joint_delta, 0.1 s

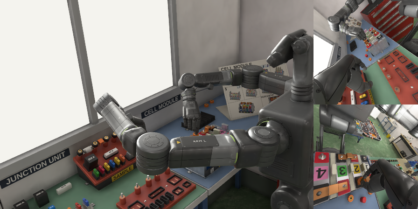R joints 93 11 -88 68 126 -88 -83, 441 32 990, 0 -1 -100, -77 64 0, 0, tips 15 35 124, 16 57 125, 6 44 75, -10 41 66, -22 39 59. L joints 103 58 -91 73 128 -88 -72, 486 331 1055, 0 0 -100, -1 100 0, 24, tips 15 -19 124, 15 -74 126, 6 -43 74, -10 -40 66, -22 -39 59. Torso joints 289. Base. Camera -412 1020 1724, 68 -61 -41, -69 -72 -8

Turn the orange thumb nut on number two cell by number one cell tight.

R515600465659448722796501t500501500i499502501m500500499r500500500l500500500 L500500500498500499498501t500501500i500500500m500500500r500500500l500500500
